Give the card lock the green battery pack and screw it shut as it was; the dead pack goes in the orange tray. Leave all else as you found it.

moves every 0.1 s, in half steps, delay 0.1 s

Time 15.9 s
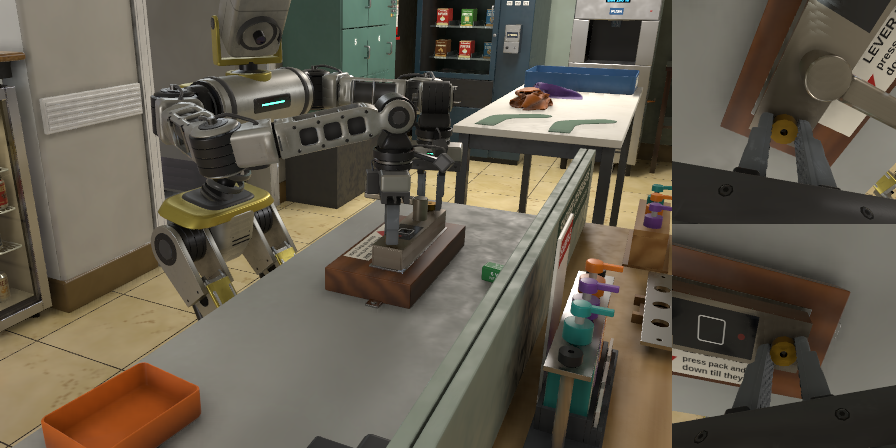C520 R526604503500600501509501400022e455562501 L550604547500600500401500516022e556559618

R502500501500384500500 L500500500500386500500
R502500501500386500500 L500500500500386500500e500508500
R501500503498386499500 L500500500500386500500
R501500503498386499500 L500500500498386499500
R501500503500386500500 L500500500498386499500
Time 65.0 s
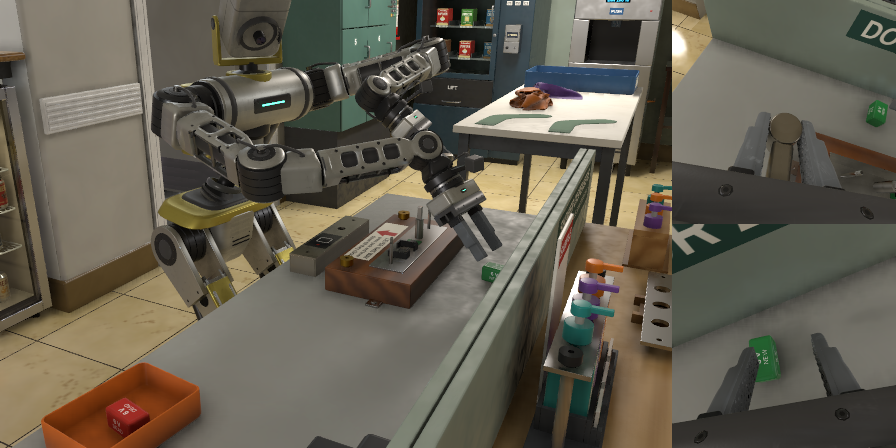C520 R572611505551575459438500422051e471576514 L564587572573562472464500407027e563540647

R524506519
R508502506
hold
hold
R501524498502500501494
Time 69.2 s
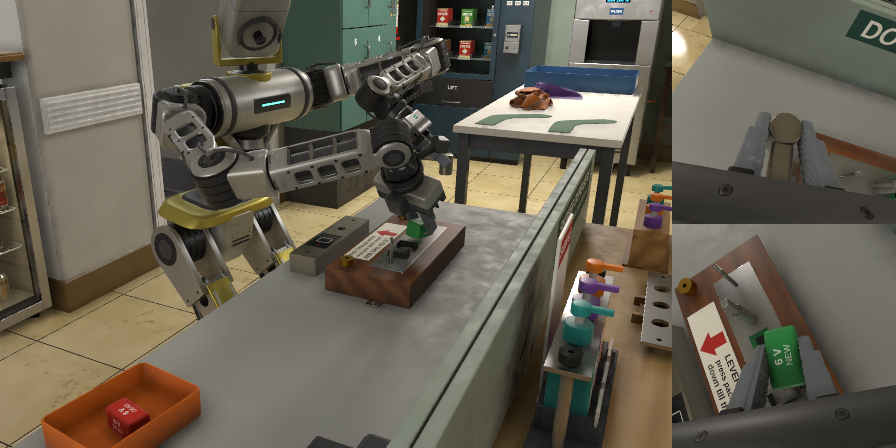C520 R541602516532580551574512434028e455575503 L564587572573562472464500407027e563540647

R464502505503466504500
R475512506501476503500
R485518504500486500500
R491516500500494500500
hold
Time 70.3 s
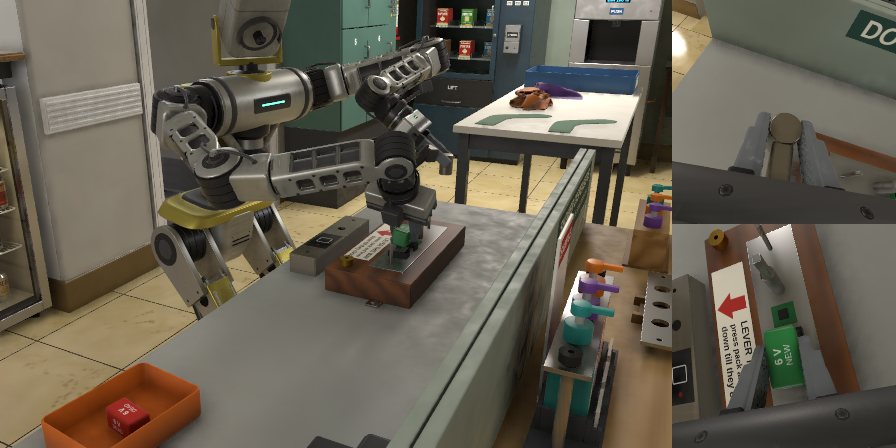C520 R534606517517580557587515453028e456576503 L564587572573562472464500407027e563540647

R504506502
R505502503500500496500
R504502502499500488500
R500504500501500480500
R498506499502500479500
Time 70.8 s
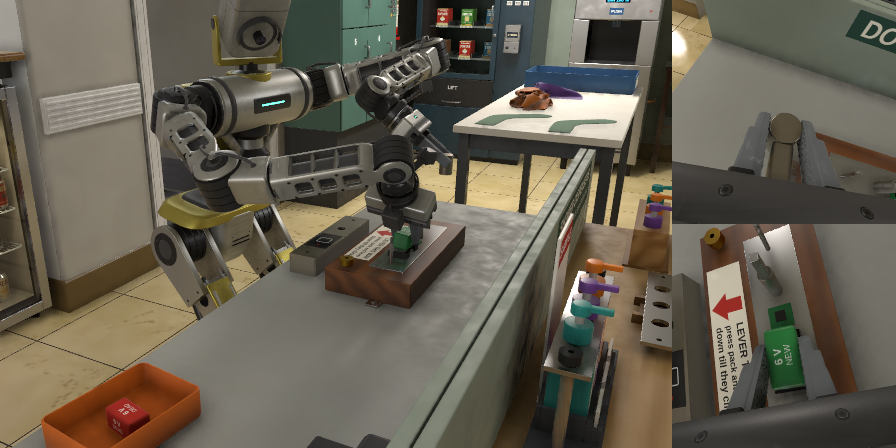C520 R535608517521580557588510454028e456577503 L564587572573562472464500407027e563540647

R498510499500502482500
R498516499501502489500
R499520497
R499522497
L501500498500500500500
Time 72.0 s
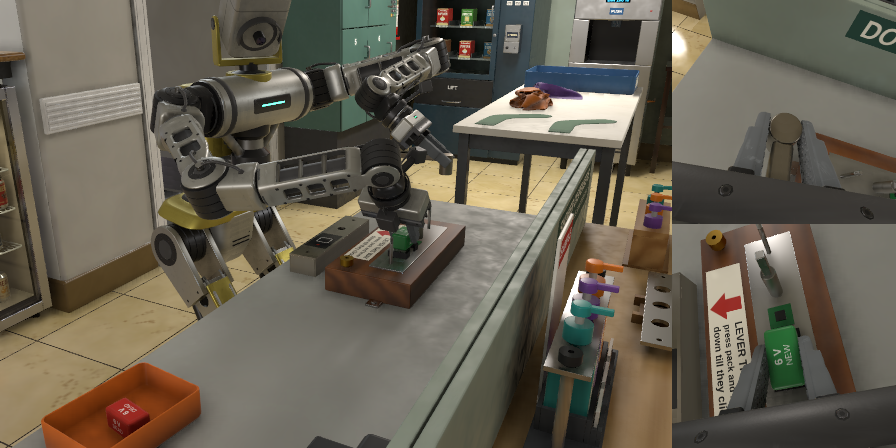C520 R534607517525578557588506453028e451579502 L564587572574562472464500407027e563540647

R500490500500500518500 L500500500
hold
R500498500
R498500499499500502500
hold
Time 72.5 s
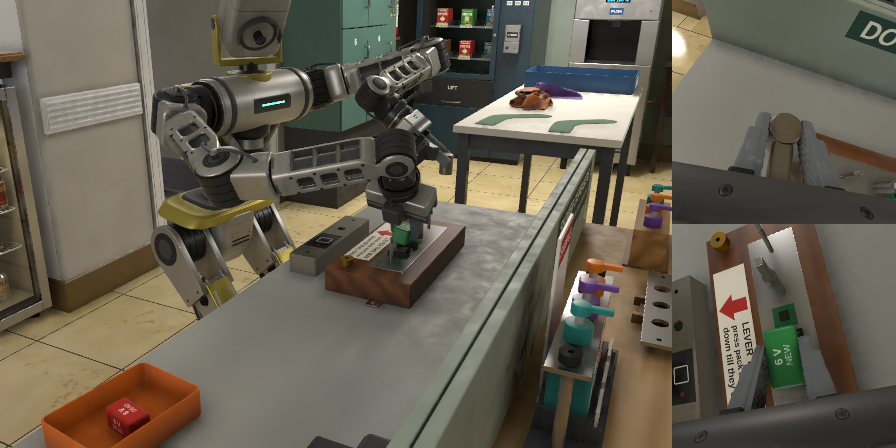C520 R534605517517580557587515453028e457575504 L564587572574562472464500407027e563540647

hold
R500504500
R500508500501502498500
R500510500
R502508501
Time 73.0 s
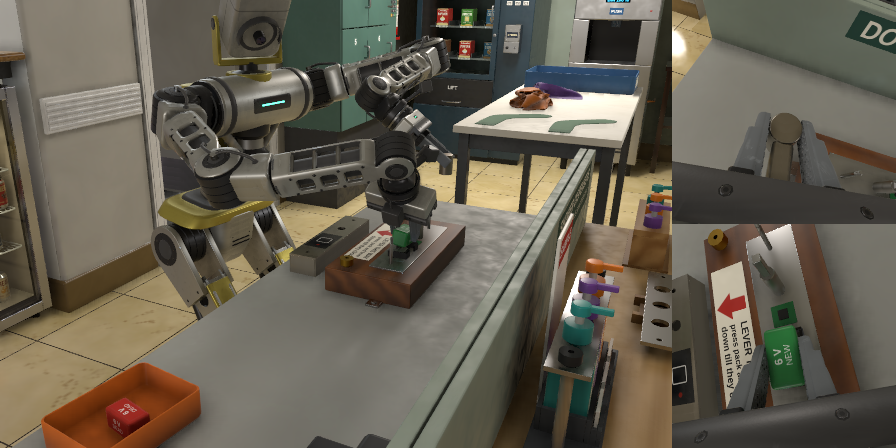C520 R534606517517580557587515453028e457575504 L564587572573562472464500407027e563540647

R505506503
R507504504501500498500
R504502502501500489500
R500504500501500480500
R498506499500500478500
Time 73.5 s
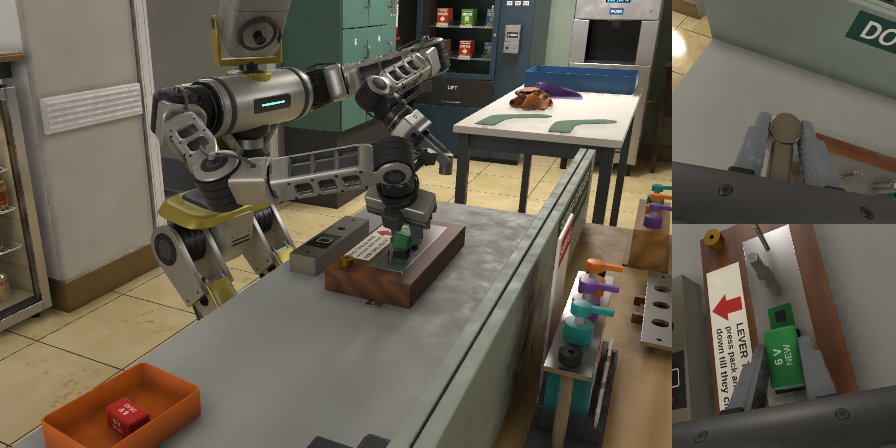C520 R535608517519580557587513453028e456577503 L564587572573562472464500407027e563540647

R498508499501500480500
R498510499
R498512499500500496500
R498508499
hold
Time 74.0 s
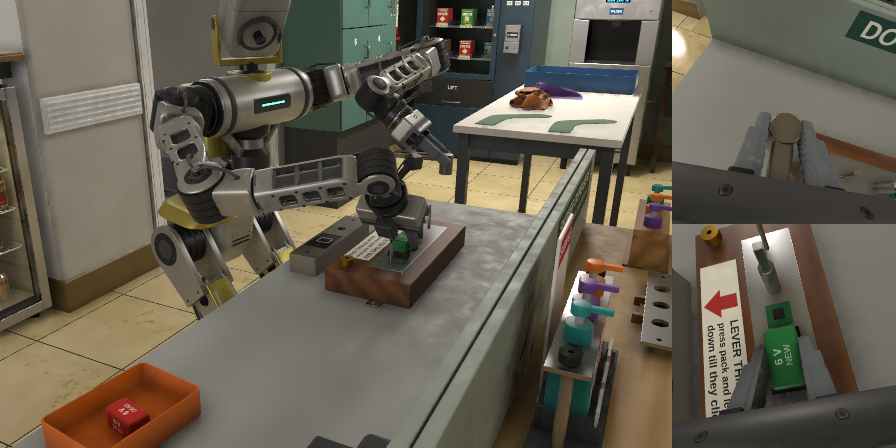C520 R534610517530576557588501453028e449581502 L564587572573562472464500407027e563540647

hold
R500512500
R500524500
R500534500
R500544500
R500552500
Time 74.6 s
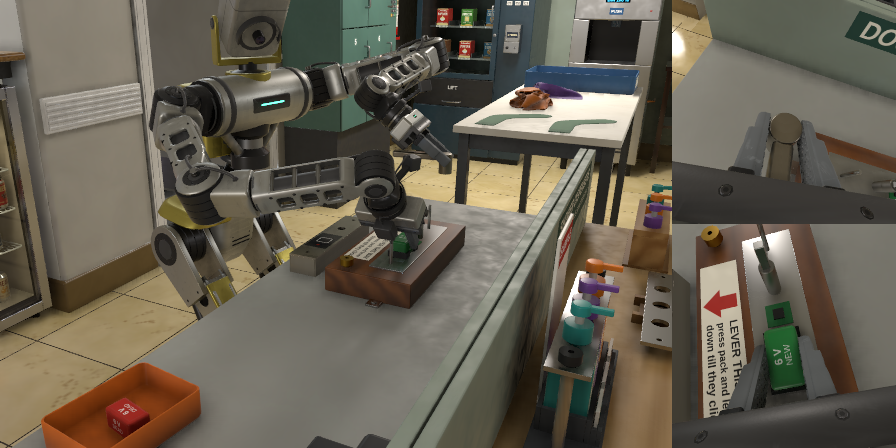C520 R534610517531575558588500453028e449582502 L564587572574561471464500407027e563540647

R500554500
R500542500
R500528500
R500514500
R500500500
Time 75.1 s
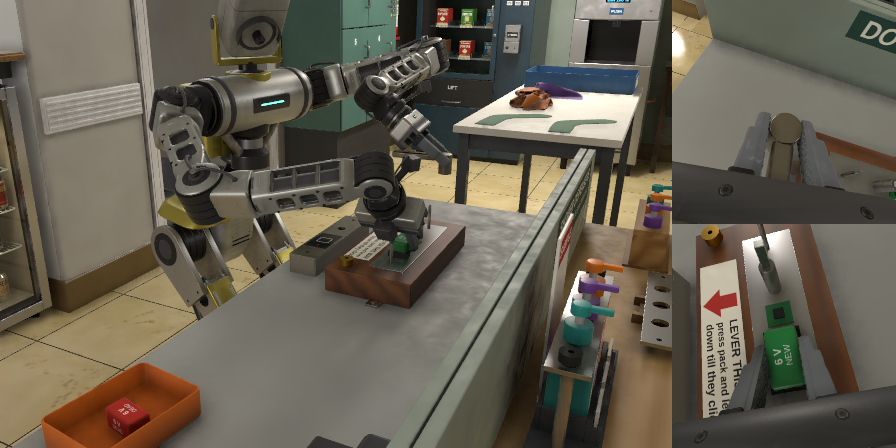C520 R534611517531575558588500453028e448582502 L564587572574561471464500407027e563540647

R500496500
hold
hold
hold
R500498500500500500500
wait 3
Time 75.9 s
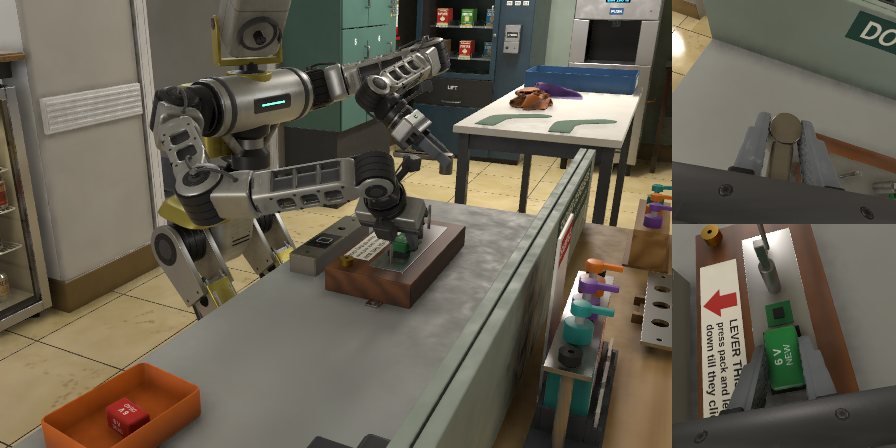C520 R534611517531575558588500453028e448582502 L564587572574562472464500407027e563540647

hold
hold
hold
hold
R500500500500500500511
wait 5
R500500500500500500537
R492488507499500502500
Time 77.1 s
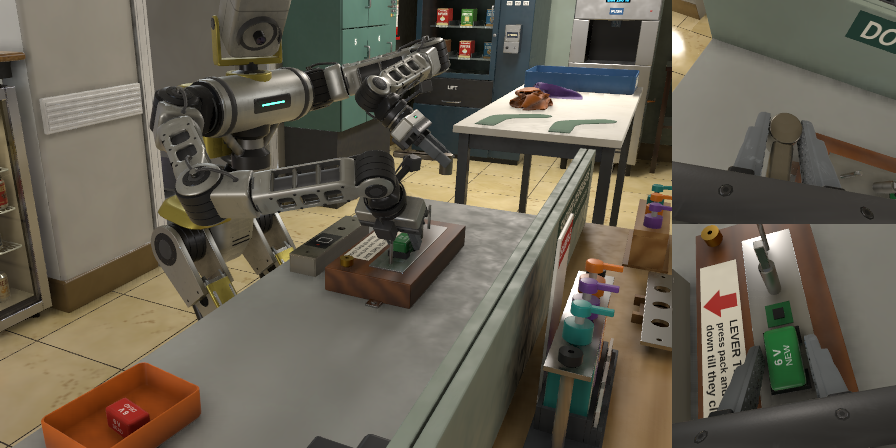C520 R534611517531575558588500453054e448582502 L564587572573562472464500407027e563540647

R480466519502500501500
R459462538506500496500
R438476559512500495500
R423492571514500494500
R418502576515500492500
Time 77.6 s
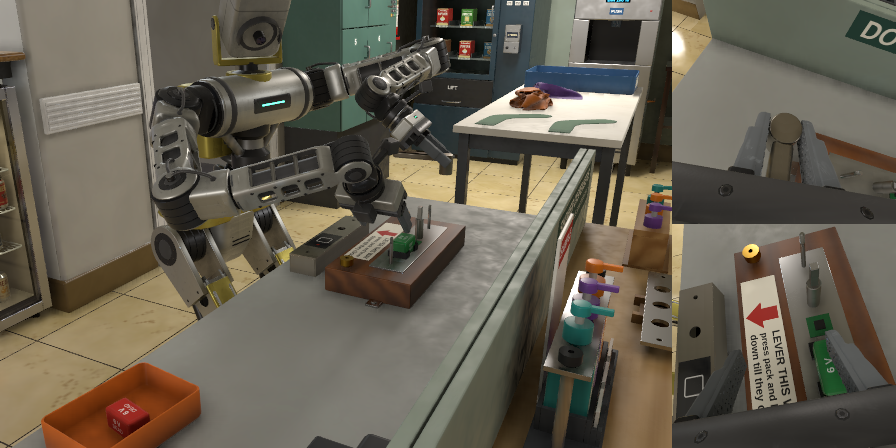C520 R524604527533571562588500453076e439583499 L564587572573562471464500407027e563540647

R420514577512500493500
R424524574512500495500
R436526562512500495500
R451522545509498495500
R472514526
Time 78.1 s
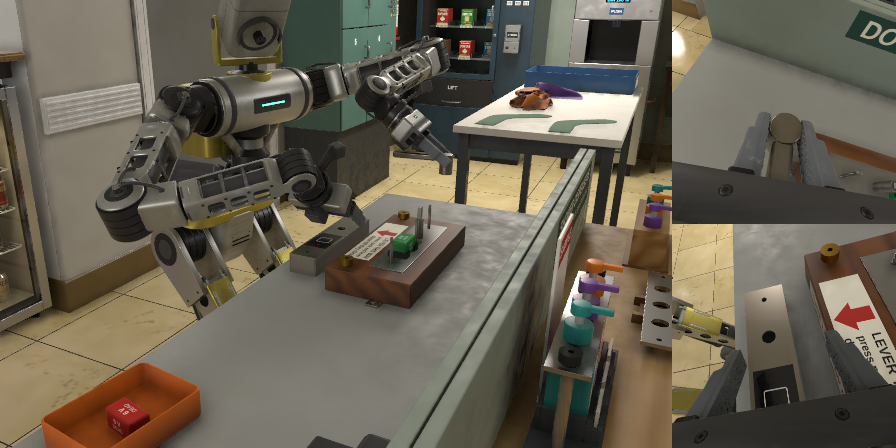C520 R505609545537562569588500452076e416588499 L564587572573562471464500407027e563540647

R488506510
hold
hold
hold
R500504500500500500496
R501524503
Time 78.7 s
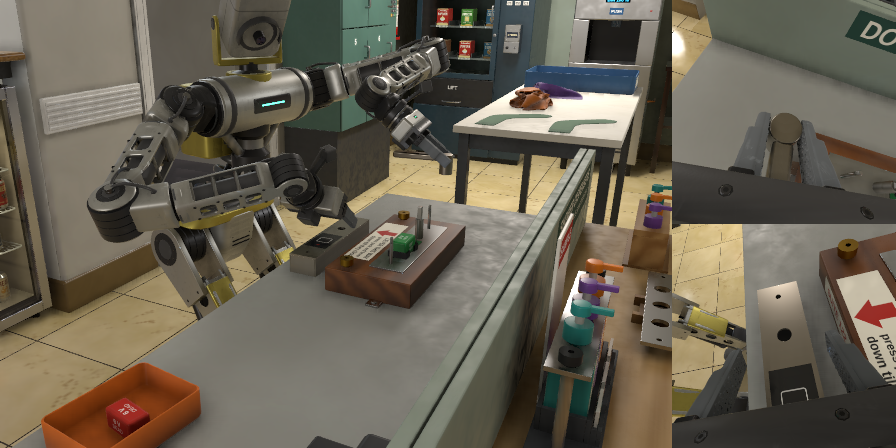C520 R503610547537562569588500453076e412589500 L564587572574562472464500407027e563540647

R503544504
R502548505
R504540506
R502524505
hold
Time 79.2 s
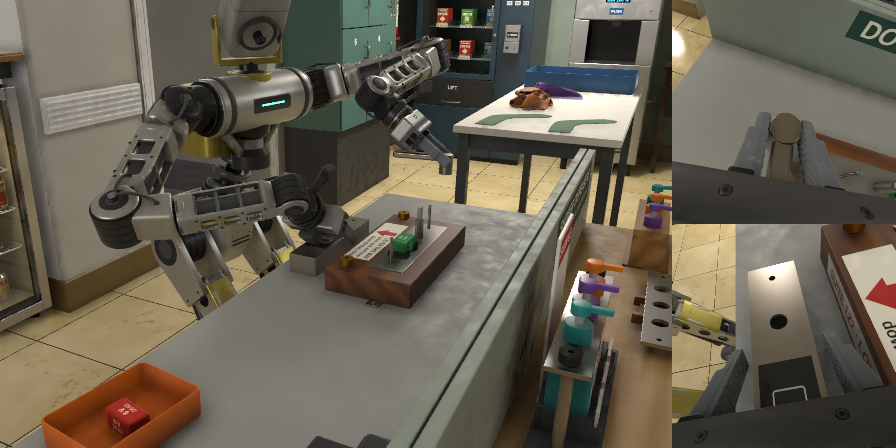C520 R503620549537562570588500453072e412592502 L564587572573562472464500407027e563540647

R500502500
R500500500500500500460
R500500500500500500460
R500500500500500500460
R500500500500500500490
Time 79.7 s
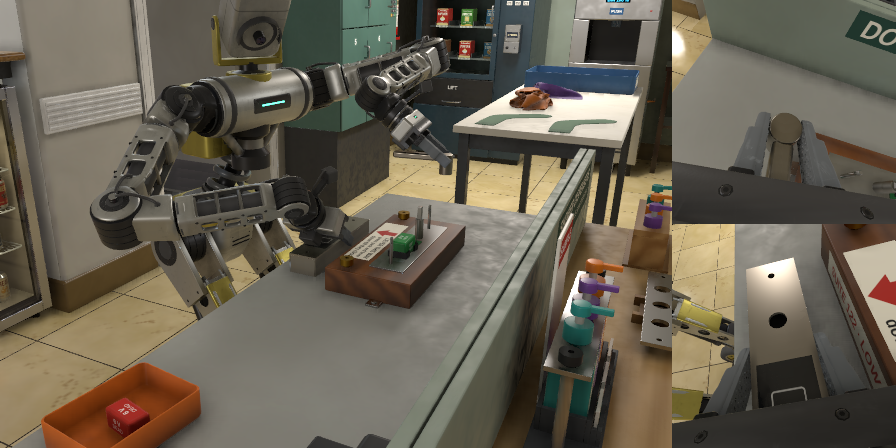C520 R503620549537562570588500453056e412593502 L564587572574562472464500407027e563540647

R500500500500500500490
R500500500500500500490
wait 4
R500474500
R500444500
R500416500
R503402499
R515396492
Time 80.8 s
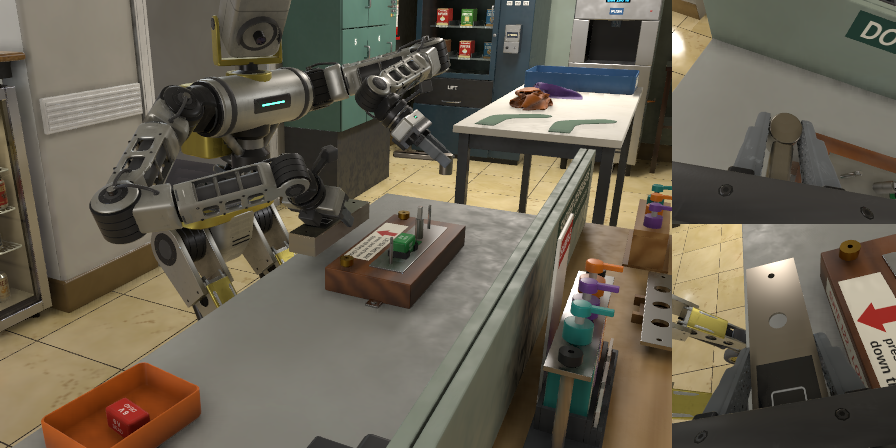C520 R503608549537562569588500453056e413589500 L564587572574562472464500407027e563540647

R533402483
R557428470
R578456458
R591478451
R594488448500502500500
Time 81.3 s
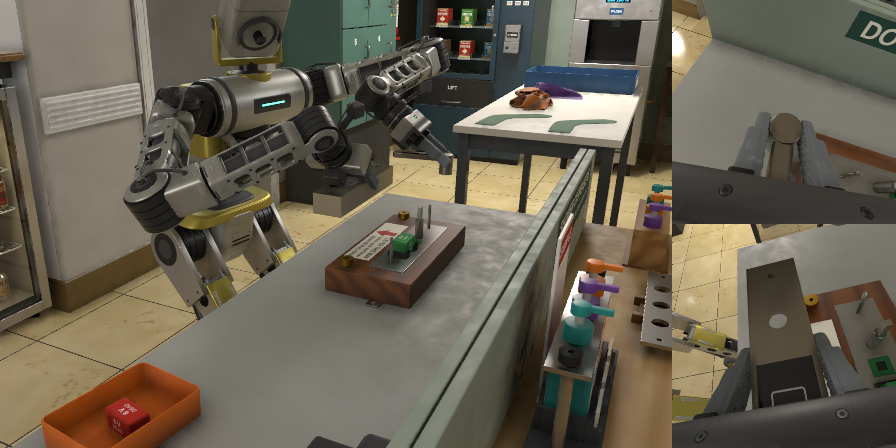C520 R517588541536561570589500454056e429584498 L564587572574562472464500407027e563540647

R594492448
R590496453
R569516463
R544536475
R520552486
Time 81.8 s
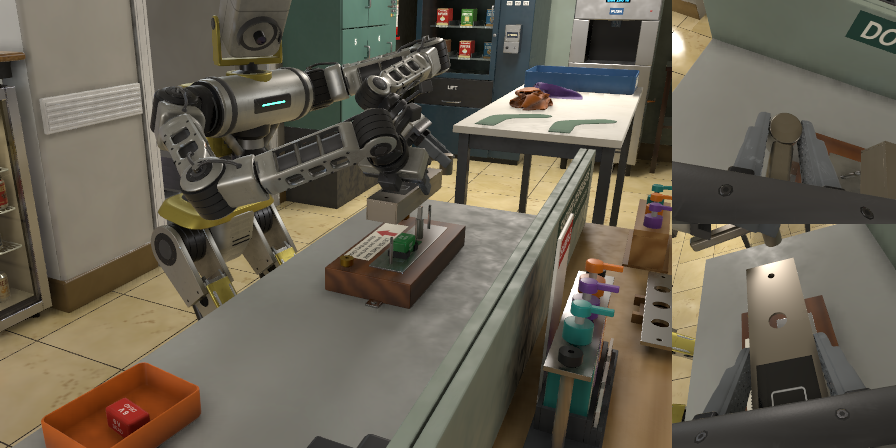C520 R539589530537561570588500453056e451579502 L564587572573562472464500407027e563540647

R507560495
R500556500
R500546500
R500526500
hold
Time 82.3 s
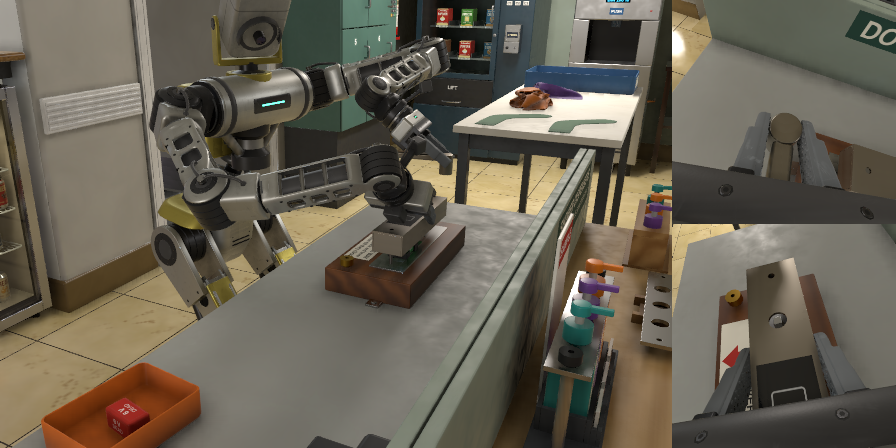C520 R540602529537561570588500453056e451585504 L564587572573562472464500407027e563540647

hold
hold
R498504499501500498500
R498508499
R500510500
R500510500
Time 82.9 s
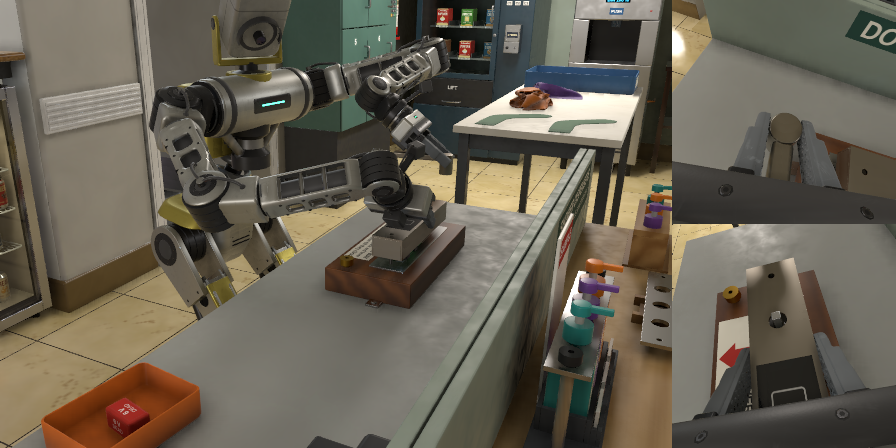C520 R540604529538561570588500453056e451586504 L564587572573562472464500407027e563540647

R500518500
R498524499
R500518500
hold
hold
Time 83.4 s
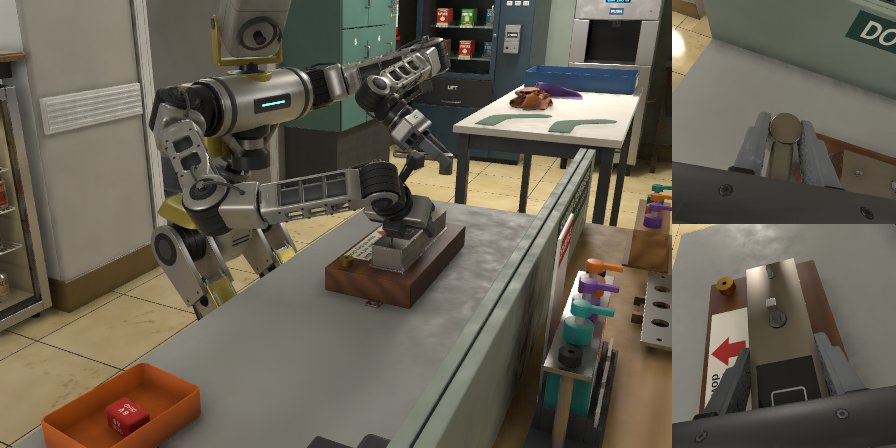C520 R540608528538561570588500453056e450588505 L564587572574562472464500407027e563540647

hold
R500500500
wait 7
R500500500500500500516
hold
hold
hold
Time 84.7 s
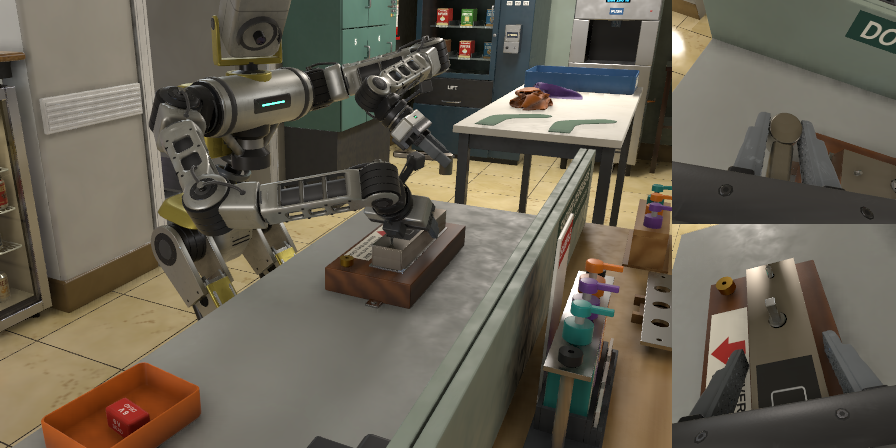C520 R540608528538561570588500453072e450588505 L564587572573562472464500407027e563540647

R498494499
R495474497493496501500
R487456491486492502472
R475454483478486505500
R462466477474482507500
R461480470471480506500
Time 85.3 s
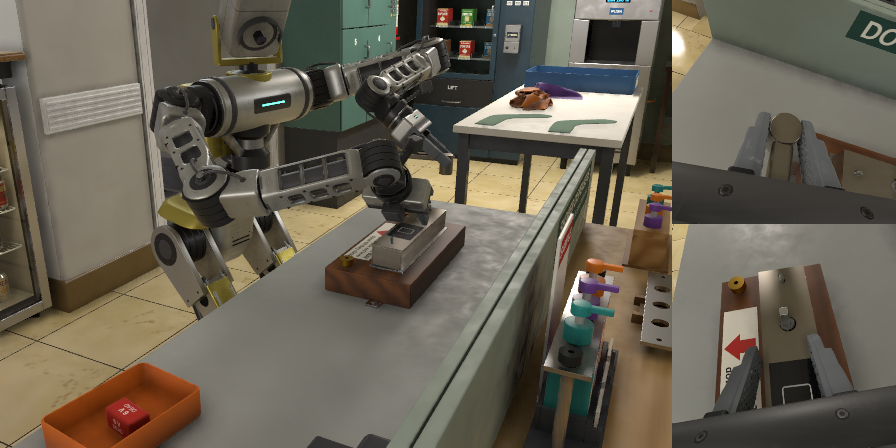C520 R538601527533568566591497458044e451582503 L564587572574562472464500407027e563540647

R460498472468480506500
R460508469468480507500
R458510468468480507500 L498500495
R459510466468480506500 L488500474500502500500
R459510466468480507500 L477500451500504500500
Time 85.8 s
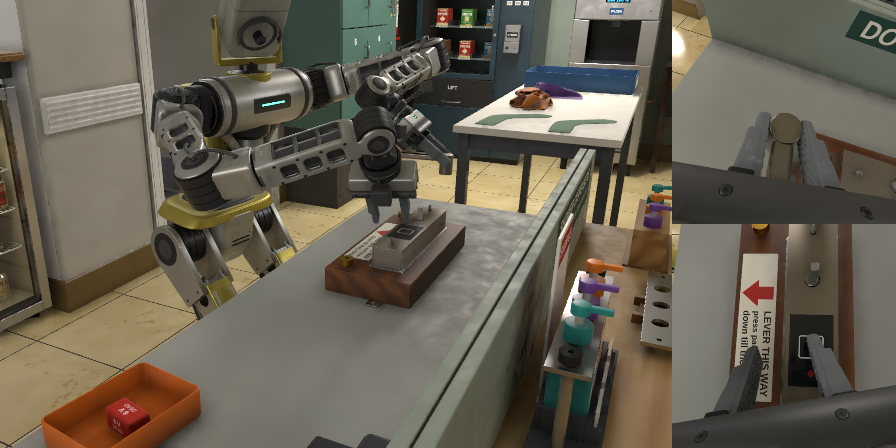C520 R527600519518586548597492477044e449575500 L564587572573562472464500407027e563540646

R459508466471480506500 L464502429500506500500
R459508466471480506500 L456504414500508500500
R459508466468480507500 L453504406500510500500e468500411
R460508467468480507500e476478490 L454502404497510501500e463498417
R462506468469480505500e474472489 L455502406497508501500
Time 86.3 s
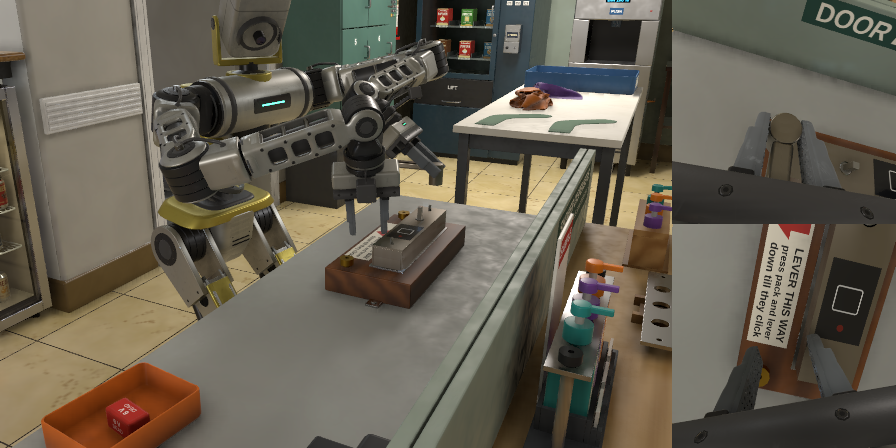C520 R516603510506597523600494497044e443570497 L555588552572562468459501409027e558540627

R464506469471482506500e473478491 L457504414500508500500
R470504474478486505500 L468512438500506500500
R479502483485490504500 L483516463
L495512484
L499504497500502500500
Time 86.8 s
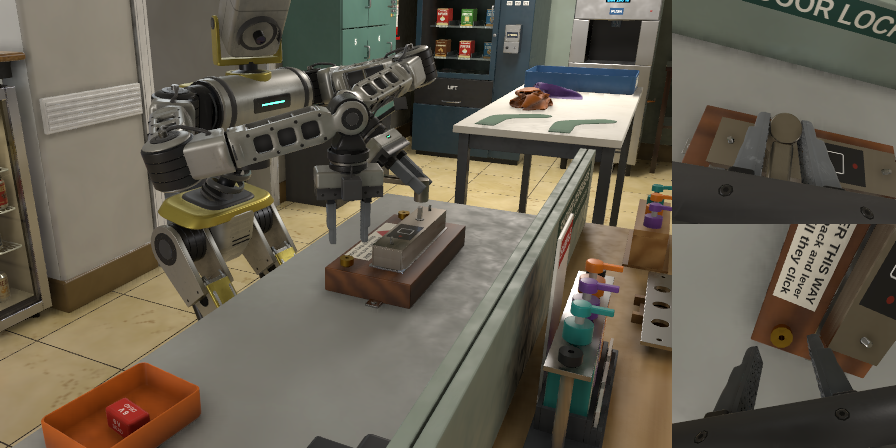C520 R507604503501600501599499513044e437566495 L545590534570562464454500411027e549542611

R500500500
hold
L500500500
L500502500
L500506500502500501500
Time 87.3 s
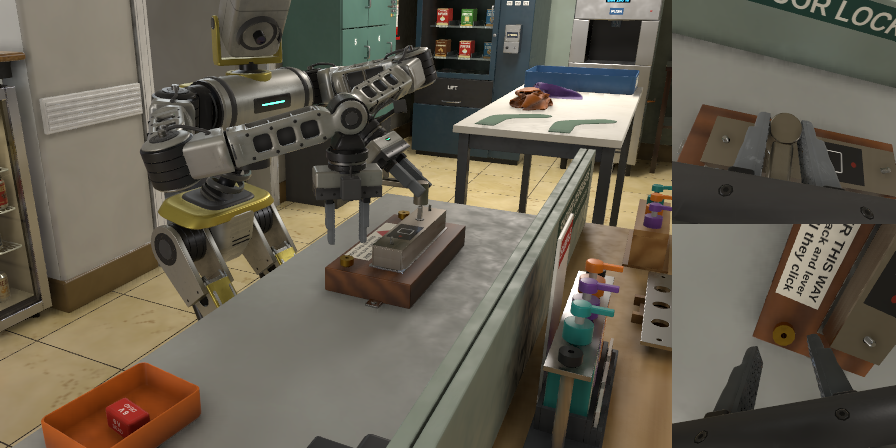C520 R507604502500600500599500513044e437566495 L545591533570562463453500412027e549543610

L500510500
L500512500
L500518500
L500524500
L500528500
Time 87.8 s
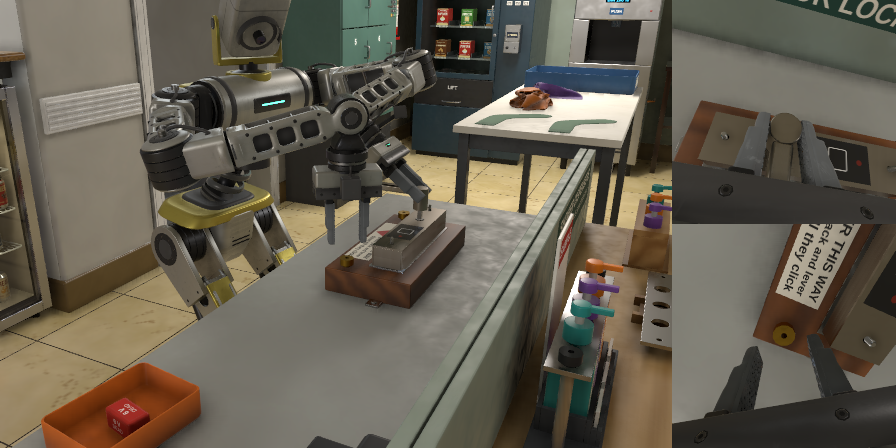C520 R507604502500600500599500513044e437566495 L545595533569562463453500412027e549544610

L500524500
L500514500
hold
hold
L500512500
L500524500
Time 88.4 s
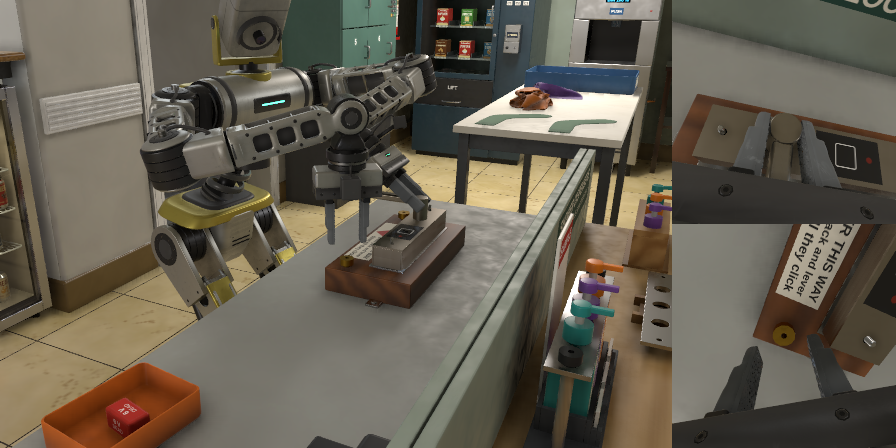C520 R507604502500600500599500513044e437566495 L545598533570562463453500412027e549547609

L500536500
L501544498
L503550499
L501554498
L500544500
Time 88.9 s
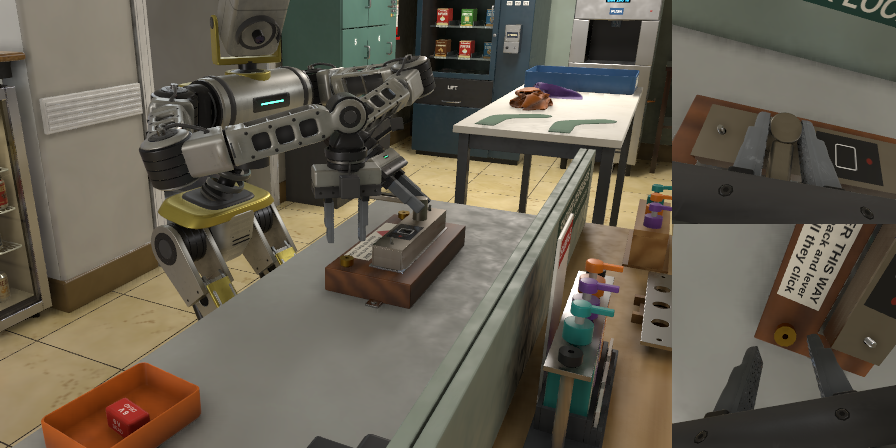C520 R507604503500600500599500513044e437566495 L545599533571559462454500411027e549548609

L500530500
L500514500
L500500500
L501498498
L501496498
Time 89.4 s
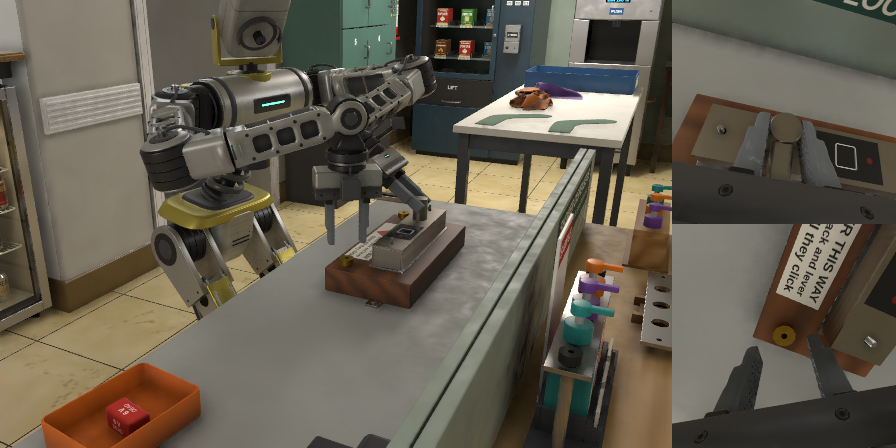C520 R507604502500600500599500513044e437566495 L545599533570561463453500411027e549547609

hold
hold
L500500500500500500500
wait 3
L500500500500500500515
hold
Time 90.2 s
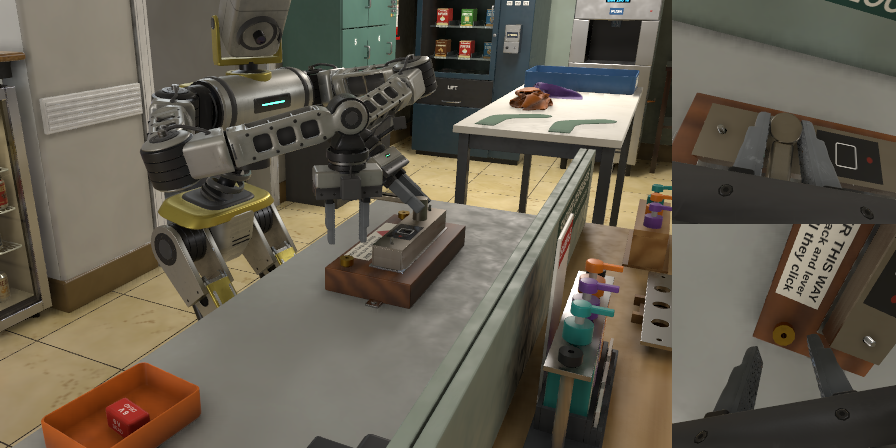C520 R507604502500600500599500513044e437566495 L545599533569562463453500412027e549547609

hold
hold
L500498500
L499482502502500505500
L499460506502496510503
L500452518504492515500
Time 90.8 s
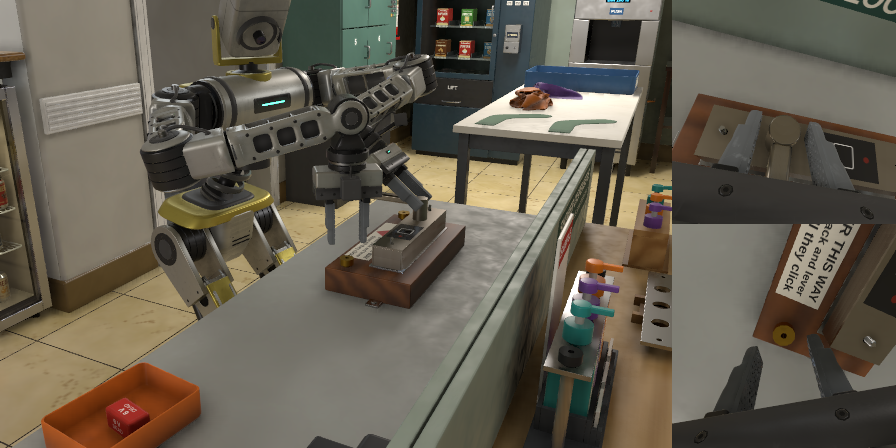C520 R507604502500600500599500513044e437566495 L545596533568564464454499411044e549547610

L497460530506490523500
L494480535508488529500
L494500535509486531500
L495516533509484531500
L495524538509484531500
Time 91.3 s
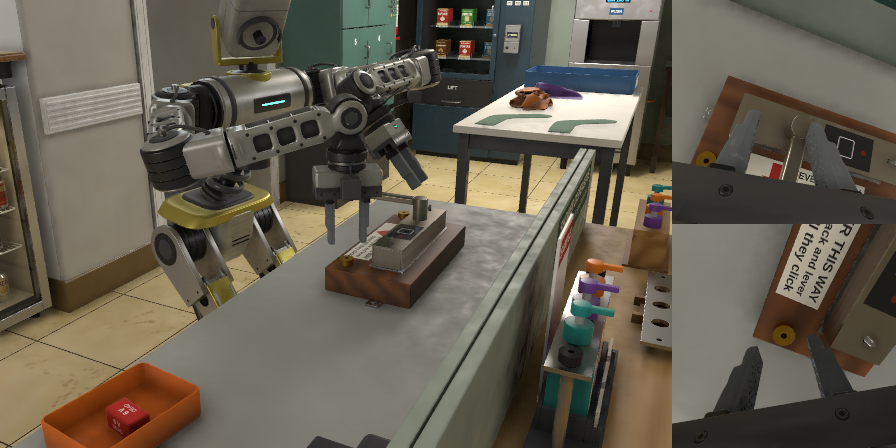C520 R507604502500600500599500513044e437566495 L544590541554580475464496407045e552544615

L494526539509486531500
L494526539507486530500
L492526539509486531500
L490526538509486531500
R500500500500484500500 L492524539509486531500
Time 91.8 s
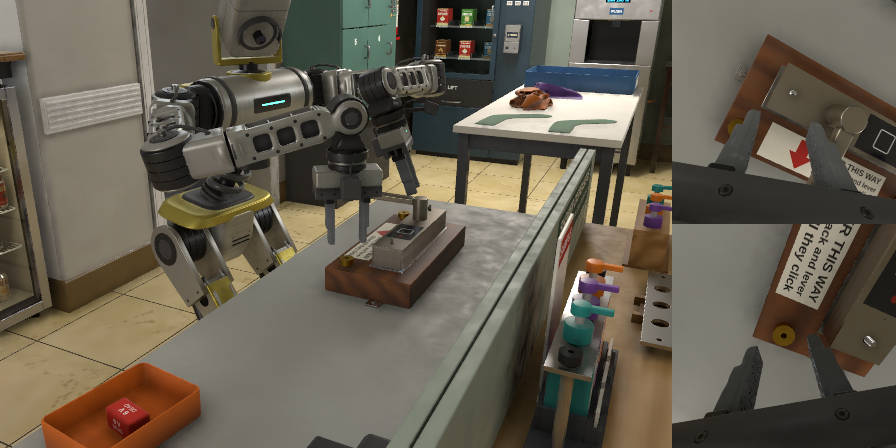C520 R507604502500600500599500513044e437566495 L542597552531594488478495402045e557549621

R500500500500462500500 L492524539509486531500
R500500500500450500500 L493522537508486529500
R500500500498448499500 L492520534509486527500
R500500500498450499500 L493516528506488523500
R500500500500452500500 L497512521505492518500
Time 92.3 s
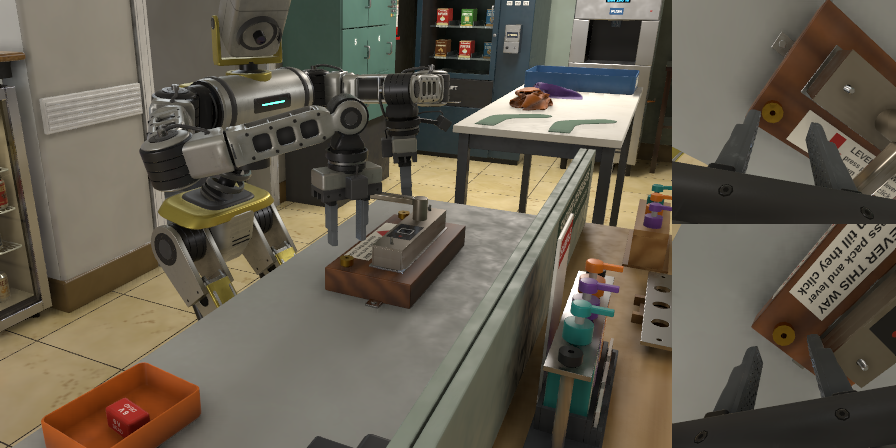C520 R507604503501600500588499548044e437566495 L540603561506600498492499400045e561556629

R500500500500466500500 L497508512502496510500
hold
hold
hold
R500508500499494502494 L500504500500494500493
